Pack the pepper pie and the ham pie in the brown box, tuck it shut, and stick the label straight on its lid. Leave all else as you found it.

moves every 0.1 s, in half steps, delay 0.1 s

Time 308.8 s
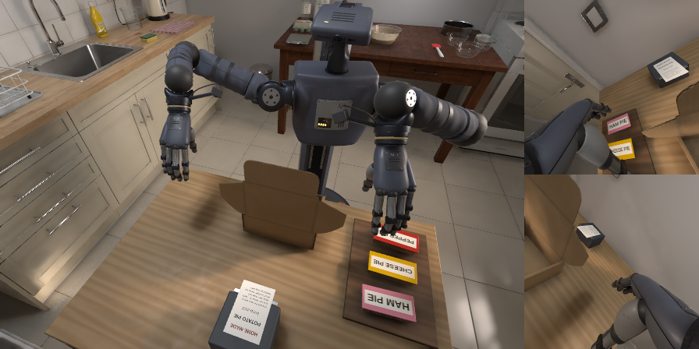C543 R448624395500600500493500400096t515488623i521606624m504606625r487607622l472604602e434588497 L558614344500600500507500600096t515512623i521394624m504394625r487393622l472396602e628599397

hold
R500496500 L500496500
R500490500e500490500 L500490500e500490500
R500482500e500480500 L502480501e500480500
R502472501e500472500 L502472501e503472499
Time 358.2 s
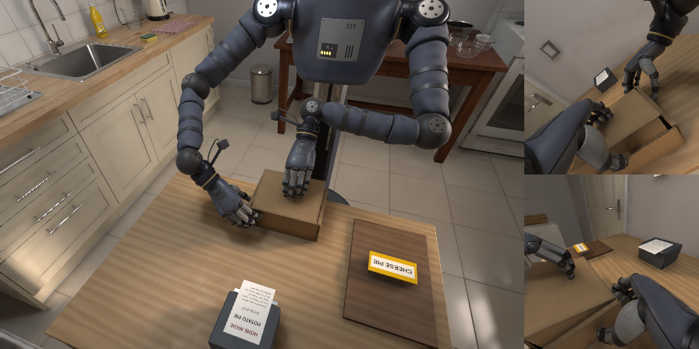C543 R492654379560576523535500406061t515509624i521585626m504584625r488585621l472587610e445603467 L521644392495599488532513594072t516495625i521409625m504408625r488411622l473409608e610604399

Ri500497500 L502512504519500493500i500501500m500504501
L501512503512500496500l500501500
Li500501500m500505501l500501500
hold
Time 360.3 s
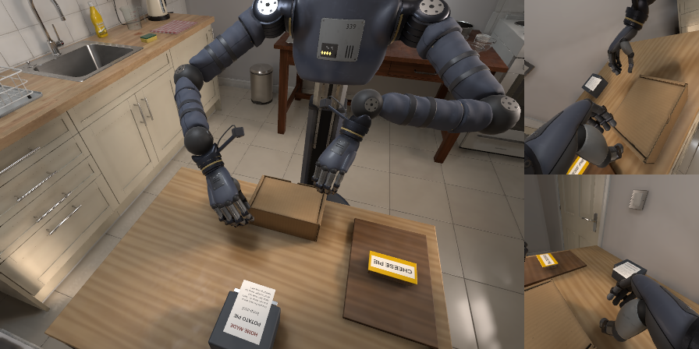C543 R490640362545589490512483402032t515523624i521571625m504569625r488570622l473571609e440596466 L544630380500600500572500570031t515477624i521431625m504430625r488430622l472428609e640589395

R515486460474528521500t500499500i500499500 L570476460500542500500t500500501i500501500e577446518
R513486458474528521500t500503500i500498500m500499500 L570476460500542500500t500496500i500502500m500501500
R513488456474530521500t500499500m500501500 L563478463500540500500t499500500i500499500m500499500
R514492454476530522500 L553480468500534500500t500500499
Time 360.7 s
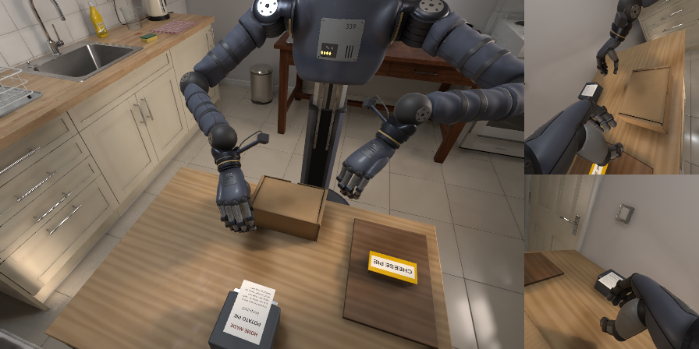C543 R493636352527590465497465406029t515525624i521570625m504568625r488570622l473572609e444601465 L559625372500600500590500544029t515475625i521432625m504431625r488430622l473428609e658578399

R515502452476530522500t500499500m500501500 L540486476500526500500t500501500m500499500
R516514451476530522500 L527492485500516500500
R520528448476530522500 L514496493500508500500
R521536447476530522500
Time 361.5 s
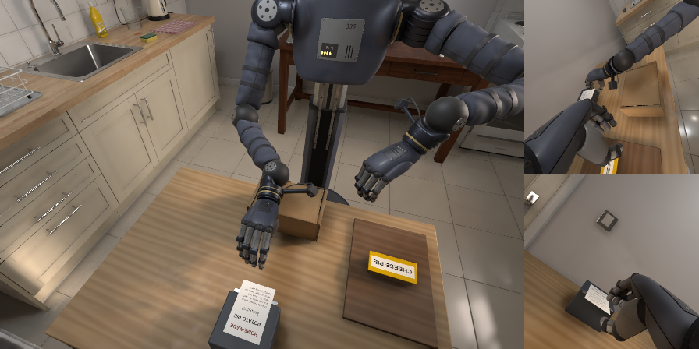C543 R500644330482574435478432430030t515525624i521569625m504569625r488570622l473572609e485626456 L567622367499600500596501528030t515476624i521431625m504430625r488430622l473428609e665574402

R504510491494506506500
hold
hold
R500500500
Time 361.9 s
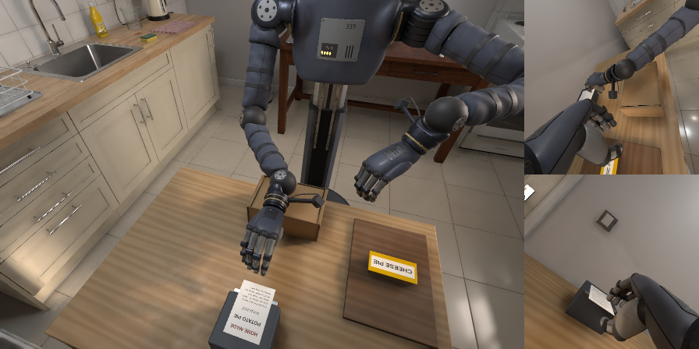C543 R500646328478571433477429433030t515525624i521569625m504569625r488570622l473572609e492627454 L567622367499600500596501528030t515476624i521431625m504430625r488430622l473428609e665574402

hold
hold
L500500500
L500502500
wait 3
R498502496
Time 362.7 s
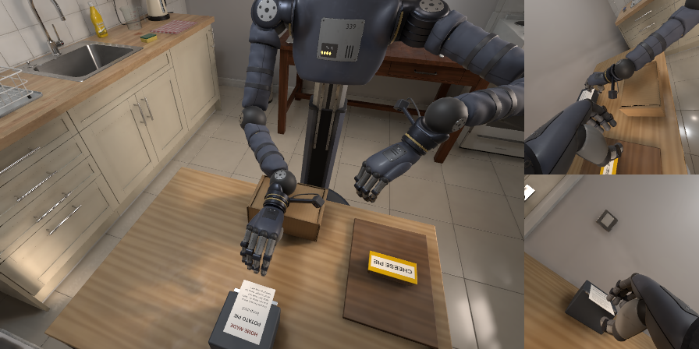C543 R500646328478571433477429433030t515525624i521569625m504569625r488570622l473572609e492627454 L567623367499600500596501528030t515476624i521431625m504430625r488430622l473428609e665574402

R497506491
R495510482
R494512477
R493510471
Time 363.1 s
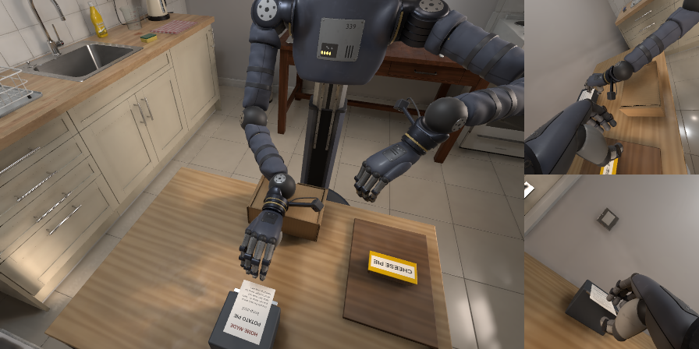C543 R500647325478571433477429433030t515525624i521569625m504569625r488570622l473572609e492626452 L567623367499600500596501528030t515476624i521431625m504430625r488430622l473428609e665574402

R490508469
R490504472
R493502478t500504500i500496500m500496500r500496500l500496500
R494500484i500495500m500495500r500495500l500495500
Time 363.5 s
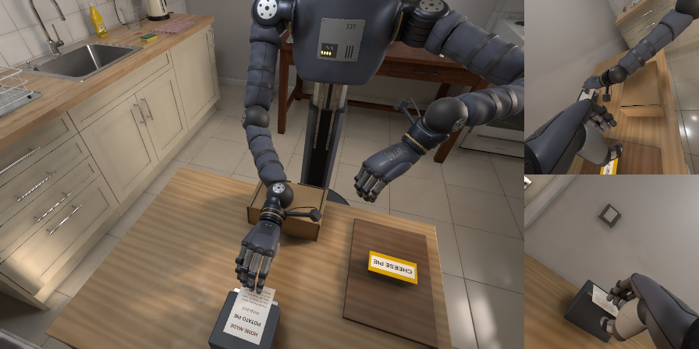C543 R498649319478571433478429433030t515525624i521569625m504569625r488570622l473571609e494622446 L567623367499600500596501528030t515476624i521431625m504430625r488430622l473428609e665574402

R497500491t500504500i500495500m500495500r500495500l500495500
Rt500504500i500495500m500495500r500495500l500495500
R500498500t500504500i500495500m500495500r500495500l500495500
R501498503i500495500m500495500r500495500l500495500
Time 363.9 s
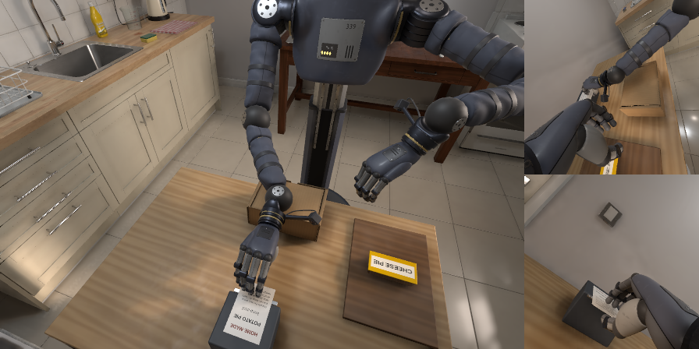C543 R497649317478571433478429433020t515529624i521563625m504564625r488564622l473566609e495621444 L567623367499600500596501528030t515476624i521431625m504430625r488430622l473428609e665574402

Rt500504500i500495500m500495500r500495500l500495500
R501498503t499504500i500495500m500495500r500495500l500495500
R501498503t499504500i500495500m500495500r500495500l500495500
R501498503t500504500i500494500m500495500r500495500l500495500
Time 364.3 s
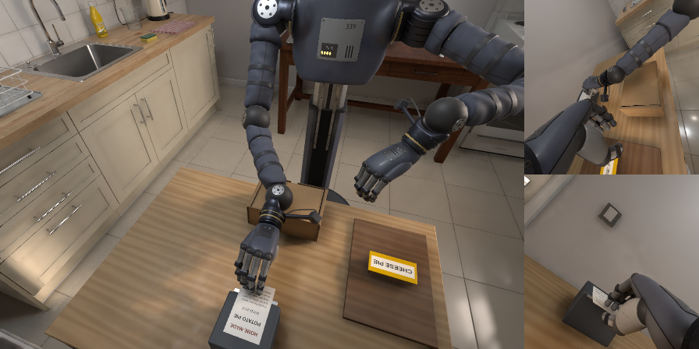C543 R497648318478571433478429433008t515534624i521556626m504557626r488557622l472559609e495621444 L567623367499600500596501528030t515476624i521431625m504430625r488430622l473428609e665574402

R501500503t500504500i500494500m500494500r500495500l500495500
Rt500505500i500499499m500499499r500496500
Rt500505498i500496498m500497498r500494500l500494500
Rt501512496i499493497m500495497
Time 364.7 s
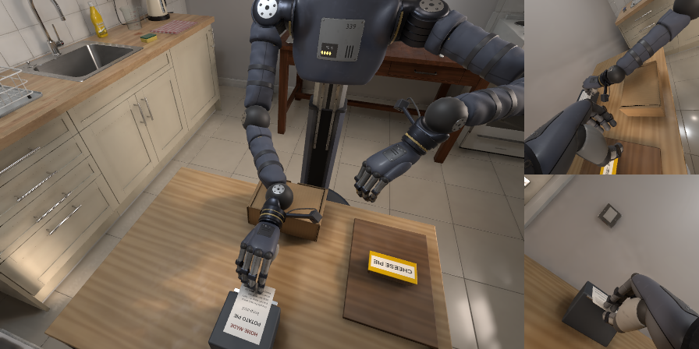C543 R497648318478570433478429433004t515536625i521554626m504555626r488552622l472553609e495621445 L567623367499600500596501528030t515476624i521431625m504430625r488430622l473428609e665574402

Rt502518493i499488496m500493497r500497499
R499502502t503521492i499489496r501495498
R499502504m501493497
R500502507i499489496 L498500499501500498500
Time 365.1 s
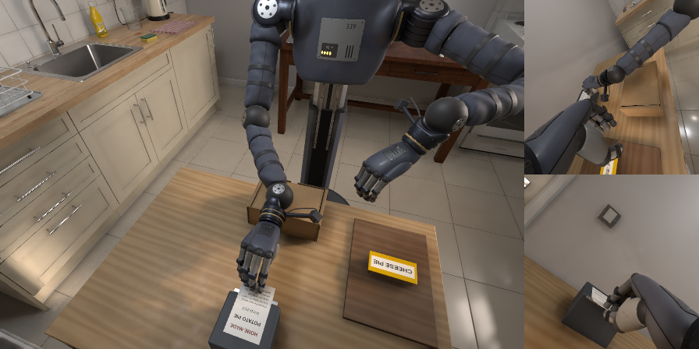C543 R498647318477570432478429434000t515539624i522552626m503554626r487551623l472549609e495621445 L567623367499600500596501528030t515476624i521431625m504430625r488430622l473428609e665574402

R504498512i498488495r501494497
R507490522t502517493
R511478534e487516527
R514464543e481518533
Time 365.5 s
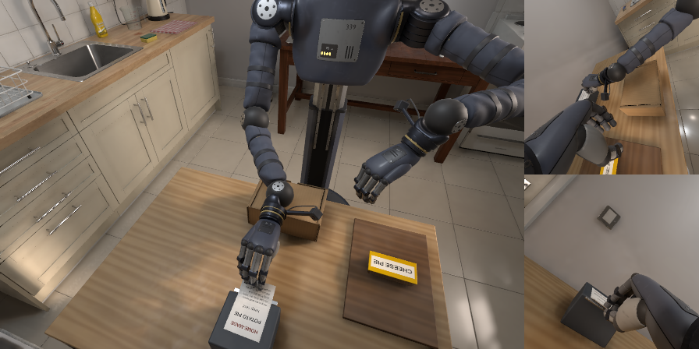C543 R498647319477570433478429433000t515540624i521552626m504552625r487550622l473549609e494622446 L567623366500600500596500528030t515476624i521431625m504430625r488430622l473428609e664574402

R515454546t501515494r501498499
R517448550
R521444558e469512535
R524444569e459506533
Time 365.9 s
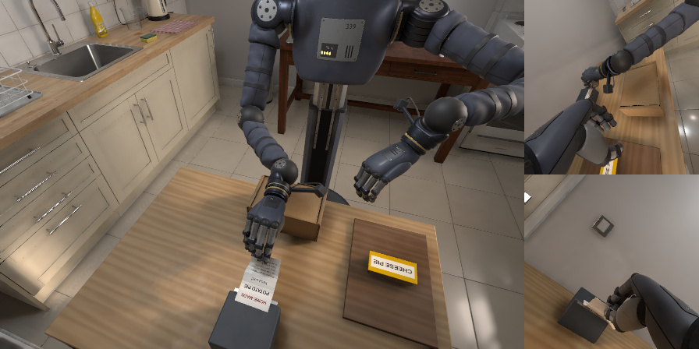C543 R502636331478571433477429433000t515541623i520552625m504552625r488546620l473549609e490627455 L567623367500600500596500528030t515476624i521431625m504430625r488430622l473428609e664574402

R525448582e468510541
R528454588
R529460589e505524557
R531466590499502502500e510524560
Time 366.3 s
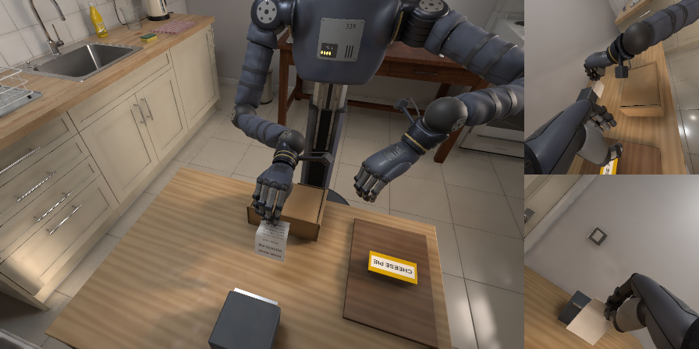C543 R508625349478571433478429433000t515541623i520552625m504552625r488546620l473549609e483629464 L567623367500600500596500528030t515476624i521431625m504430625r488430622l473428609e664574402

R531476590493502503500e506522562
R529486589491502503500
R526494587488502504500
R525500584485500504500
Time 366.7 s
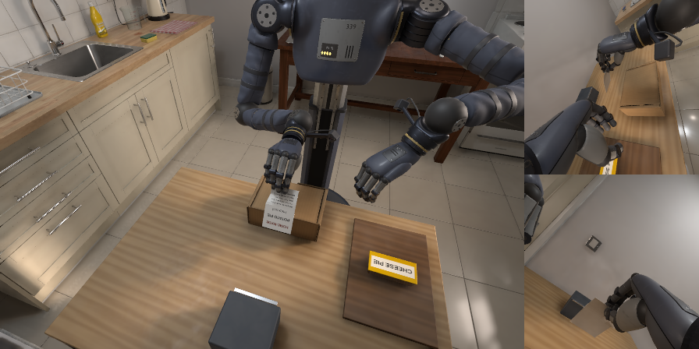C543 R513621366476568430478427436000t515541623i520552625m504552625r488546620l473549609e485634477 L567623367500600500596500528030t515476624i521431625m504430625r488430622l473428609e664574402

R524504576487500506500e499506569
R521504562487500506500e497502555
R514502543491500503500e499500538
R510502528494500501500
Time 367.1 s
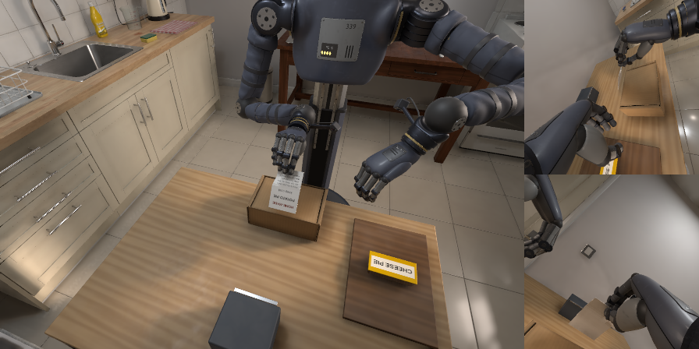C543 R519621384474559423481419444000t515541623i520552625m504552625r488546620l473549609e485636492 L567623367500600500596500528030t515476624i521431625m504430625r488430622l473428609e664574402

Rt501514495i500488495r499501500
hold
hold
R500500500
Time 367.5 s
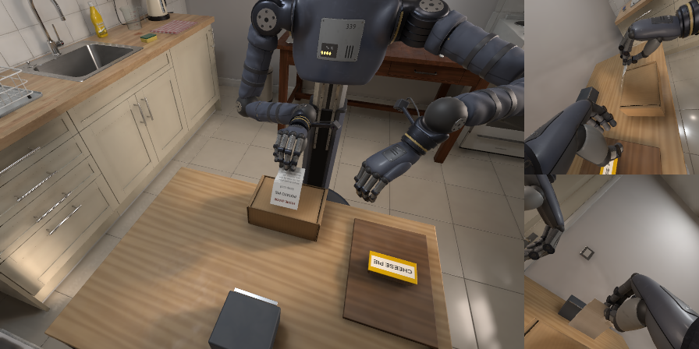C543 R519621386474557422481418446000t515541623i522551625m504552625r488547620l473549609e485636496 L567623367500600500596500528030t515476624i521431625m504430625r488430622l473428609e664574402

L499500502500502500500
R500504500 L497500501500504500500
R500508500 L491502499500506500500
R499514502499498502500 L482506498500510500500
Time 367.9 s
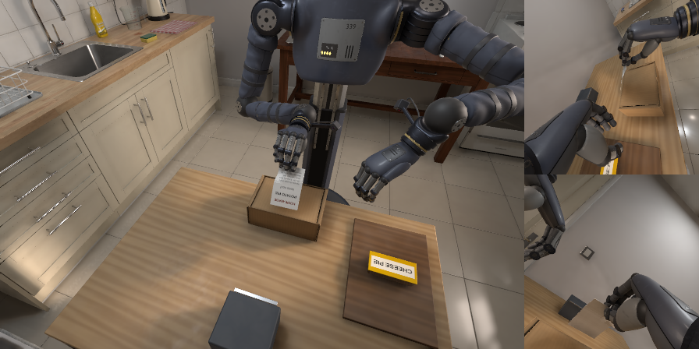C543 R520621386474558422481418446000t515541623i522551625m504552625r487547620l473549609e485636496 L566623367500600500597500526030t515476624i521431625m504430625r488430622l473428609e664574401

R499520504502496501500 L476508500500516500500
R499522504 L468508500500520500500
R499520502500498500500 L465508498500524500500
R501518503 L463510497500524500500
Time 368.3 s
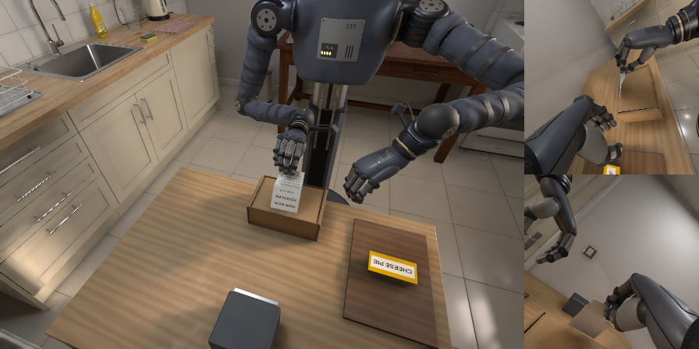C543 R520625387475558422482418445000t515541623i522551625m504552625r487547620l473549609e484636498 L561624367500600500599500514030t515476624i521431625m504430625r488430622l473428609e659575399

R501518506 L463510497500524500500
R503516509 L462510499499524502500
R504514512 L464510500499524502500
R506514513 L464510500500524500500
